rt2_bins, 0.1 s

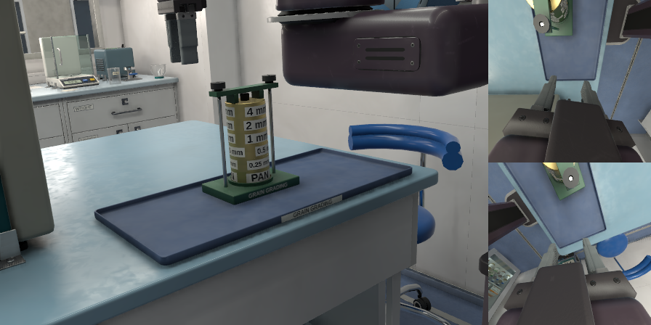R 426 -173 307, 0 0 -100, 97 -26 0, 50. L 427 161 305, 1 -1 -100, -98 21 -2, 50. Base. Camera -346 617 351, 77 -57 -27, -61 -79 -6

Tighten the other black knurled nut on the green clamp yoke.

0 126 124 129 128 128 128 119 126 132 129 128 128 128 119 128 128 128
